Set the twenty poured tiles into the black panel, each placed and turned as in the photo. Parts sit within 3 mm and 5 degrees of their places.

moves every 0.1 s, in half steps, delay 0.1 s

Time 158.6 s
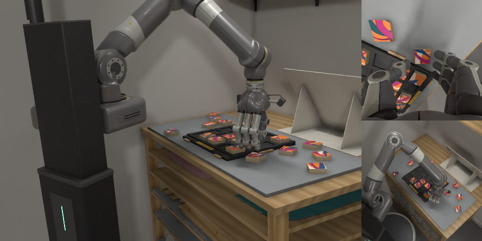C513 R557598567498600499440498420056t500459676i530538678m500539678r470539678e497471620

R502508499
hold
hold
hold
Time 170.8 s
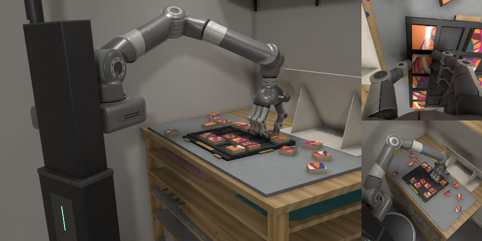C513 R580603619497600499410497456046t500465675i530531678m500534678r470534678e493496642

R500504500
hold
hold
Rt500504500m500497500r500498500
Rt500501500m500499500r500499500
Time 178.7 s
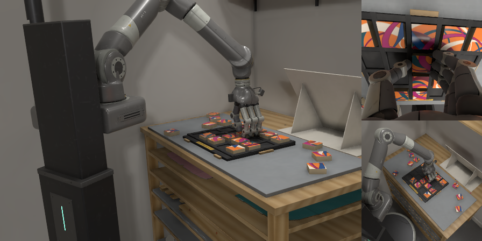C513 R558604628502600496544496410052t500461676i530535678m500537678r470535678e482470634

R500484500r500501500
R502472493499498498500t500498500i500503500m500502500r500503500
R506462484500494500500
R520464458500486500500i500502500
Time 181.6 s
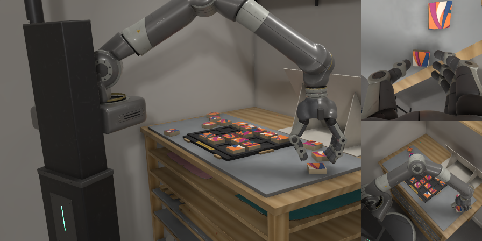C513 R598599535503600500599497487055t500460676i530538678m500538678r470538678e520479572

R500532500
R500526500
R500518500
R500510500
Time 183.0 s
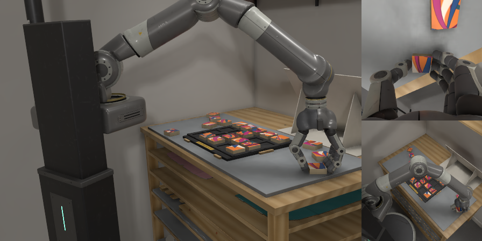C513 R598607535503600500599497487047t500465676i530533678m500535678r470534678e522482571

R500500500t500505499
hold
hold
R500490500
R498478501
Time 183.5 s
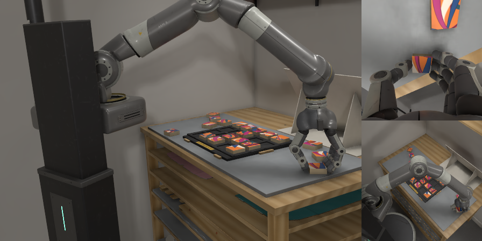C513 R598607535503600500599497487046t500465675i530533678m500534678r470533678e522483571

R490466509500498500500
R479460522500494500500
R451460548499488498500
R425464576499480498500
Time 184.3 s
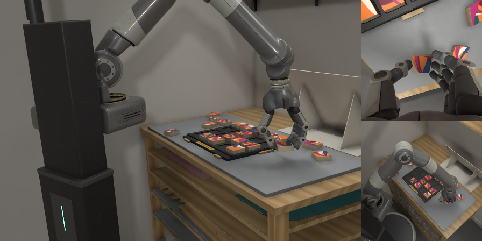C513 R575594558507600500599493508046t500465675i530532678m500534678r470533678e504459581

R412500588500476500500
R412500588502476499500
R412500588502476499500
R412500588501476498500
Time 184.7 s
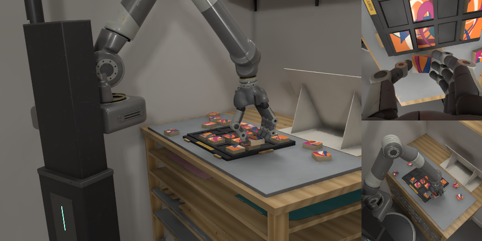C513 R553594580509600502595490528046t500465675i530532678m500534678r470533678e487447587

R413504587501478498500
R418510580502480499500
R442518555500484500500
R470524529500492500500
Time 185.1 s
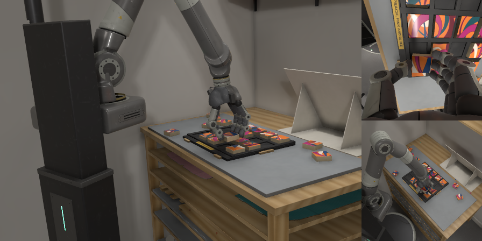C513 R536596596511599504590488543046t500465675i530532678m500534678r470533678e478443590

R489526511
R499524502
R500518500
R500512500
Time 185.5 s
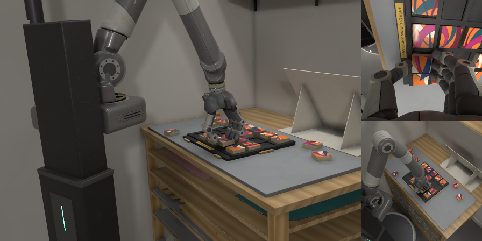C513 R534601598511599504589489543046t500465675i530532678m500534678r470533678e481445591

R502508499502498499500
hold
R500502500
hold
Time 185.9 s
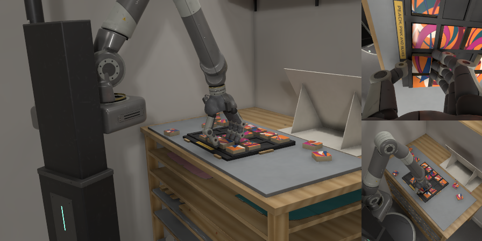C513 R535603598511599505589488544046t500465675i530532678m500534678r470533678e483446590

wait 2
Rt500504499i500498500m500496499
Rt500501500i500499500m500499500r500499500
Rt500499500i500501500m500501500r500501500
Rt500498500i500502500m500502500r500502500
Rt500498500m500502500
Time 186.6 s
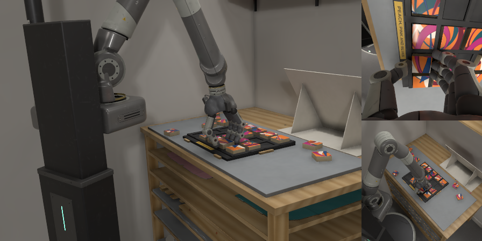C513 R535603598511599505589488544048t500464676i530533678m500535678r470534678e483446590

Rr500502500
R500498500i500502500r500501500
R500490500
R499478498t500497500i500504500m500502500r500502500
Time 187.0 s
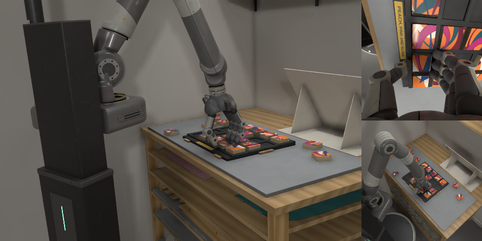C513 R535603598511599505589488544051t500462676i530535678m500536678r470536678e483445590

R507466494498496501500r500503500
R524462488498490501500m500502500
R561472471499476502500e515504486
R593486454499462504500e550522478
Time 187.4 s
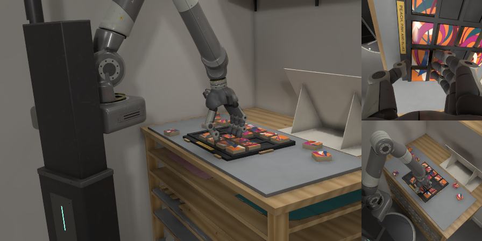C513 R538595596510599505586489550054t500460676i530538678m500538678r470538678e480444588

R606496449499456504500
R608500448499456502500
R606500449498456501500
R606500449496456501500
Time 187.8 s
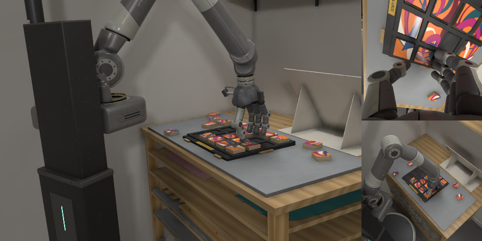C513 R562594585505600506565492575055t500460676i530538678m500538678r470538678e495452581

R606500449496456501500
R605500449498456501500
R605500449498456501500
R606500449498456499500
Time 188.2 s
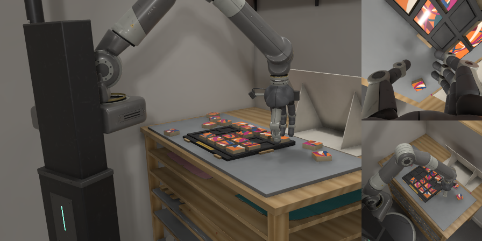C513 R586594573501600505535495593055t500460676i530538678m500538678r470538678e510465573

R603504452498456499500
R597508453496460499500
R572514466497472497500
R539520483499484496500
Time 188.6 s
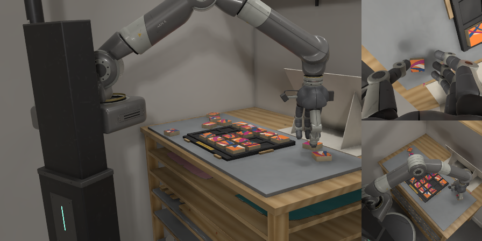C513 R608596562499600503504497600055t500460676i530538678m500538678r470538678e522482567

R515516494
R504510499
hold
hold
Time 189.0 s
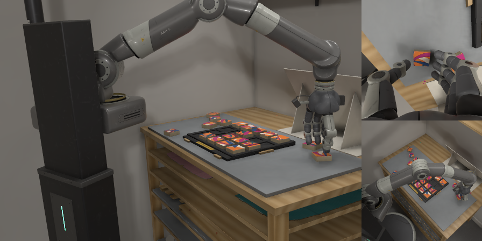C513 R611599561500600503499497600055t500460676i530538678m500538678r470538678e523485566

hold
hold
R500516500
R500530500
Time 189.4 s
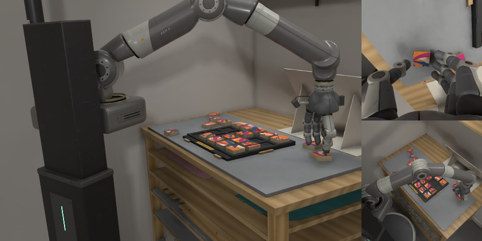C513 R611599561500600503500497600055t500460676i530538678m500538678r470538678e523485566

R500532500
R500526500
R498518501
R498510501
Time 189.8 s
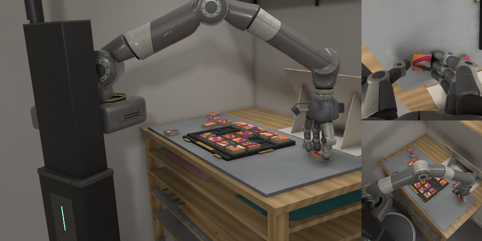C513 R611606561500600503500497600055t500460676i530538678m500538678r470538678e525488566

hold
R500502500
Rt500504500i500496500m500496500r500497500
Ri500495500m500495500r500496500
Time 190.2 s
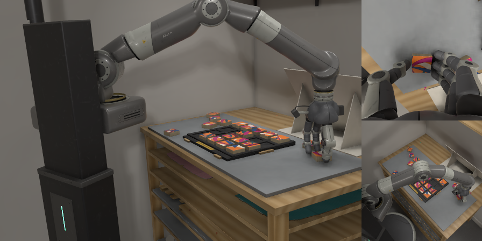C513 R611607561500600503500497600054t500460676i530538678m500538678r470538678e525489566

Rt500505500m500495500
Rt500505500i500496500m500496500r500496500
Rt500501500i500499500m500499500r500501500
Rt500503499m500498499r500499500
Rt500504499i500498499m500497499
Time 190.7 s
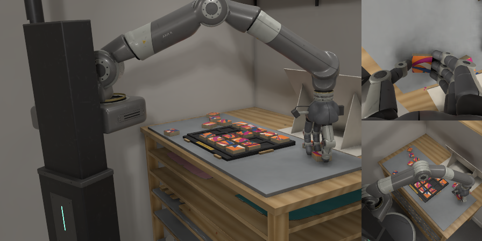C513 R611607561500600503500497600048t500464676i530533678m500534678r470535678e525489566

hold
Rt500505499i500497499m500495499r500498500
Ri500498500
hold
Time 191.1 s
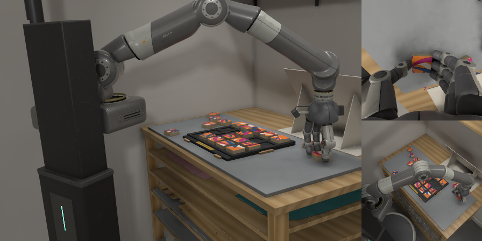C513 R611607561500600503500497600046t500464675i530533678m500534678r470533678e525489566

R500498500t500505499
R500488500
R499476502i500497500
R492466508500498500500
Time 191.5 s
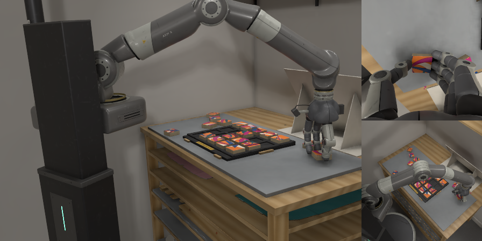C513 R611605561500600503500497600046t500464675i530533678m500534678r470533678e525488566

R482460519500494500500
R458462546502488501500
R436466571502482501500
R425474584502480501500
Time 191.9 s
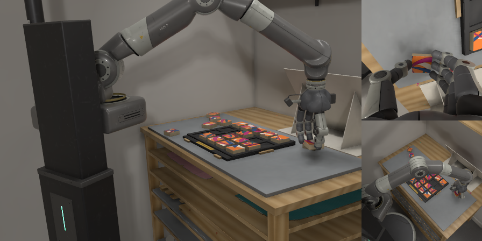C513 R602597571500600504491496599046t500464675i530532678m500534678r470533678e518475569

R424484586504480501500
R425494582504480501500
R425498582502480501500e465460532
R425498584503478503500e467466532
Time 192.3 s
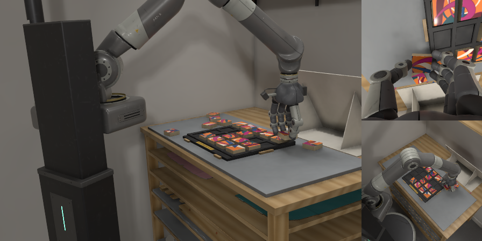C513 R587594587500600506477494597046t500464675i530532678m500534678r470533678e511466573

R426500586505478503500
R427504584505480503500
R431508576502482501500
R450518555502486501500
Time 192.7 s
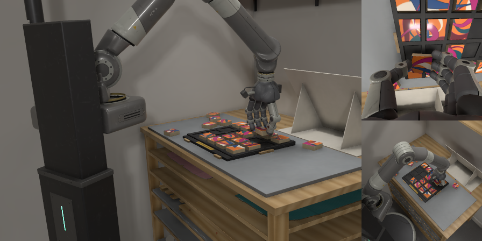C513 R569595608497600508460491591046t500464675i530532678m500534678r470533678e502458581

R475526529
R492526508501498502500
R498522501
R500518500
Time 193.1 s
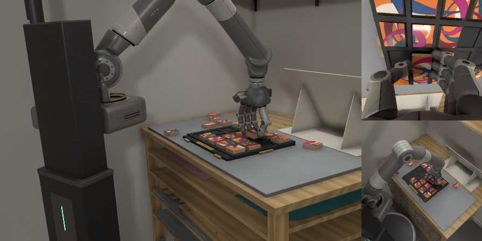C513 R565601612496600509457490590046t500464675i530532678m500534678r470533678e504460583

R500514500502500499500
R502508499
R500504500
R500502500
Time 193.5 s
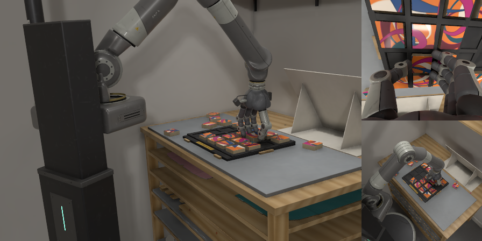C513 R565603612496599510457490590046t500464675i530532678m500534678r470533678e505461583

hold
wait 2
Rt500504500i500498500m500497500
Rt500501500i500499500m500499500
Rt500499500i500501500m500501500r500501500
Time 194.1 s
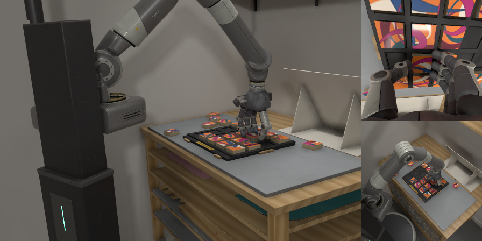C513 R565603612496599510457490590046t500464676i530533678m500534678r470533678e505461583

Rt500498500i500502500m500502500r500502500
Rr500503500
Rr500502500
R500498500i500501500
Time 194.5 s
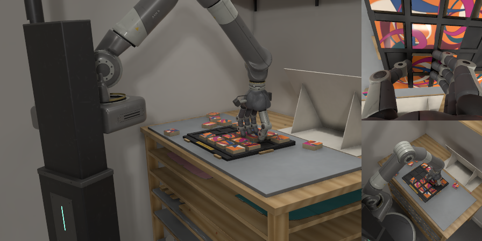C513 R565603612496599510457490590049t500463676i530534678m500535678r470535678e505461583

R500490500i500502500
R498478501t500497500i500504500m500503500r500502500
R494466508500498500500
R487460522498496501500r500502500
